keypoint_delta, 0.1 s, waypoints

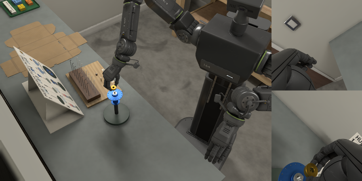R -104 926 818, -1 100 0, -76 -1 -65, 17, tips 13 24 104, 20 55 105, 6 51 105, -9 36 47, -18 35 43. L 273 808 439, 0 100 0, 59 0 80, 81, tips 13 10 103, 18 -89 104, 3 -90 105, -11 -90 102, -24 -88 86. Base. Camera 1155, 0 76 65, 100 0 0

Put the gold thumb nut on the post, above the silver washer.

R503510502490501490512501509t501513496i499491498m500495498r500500500l501499501 L499500500 B500500500
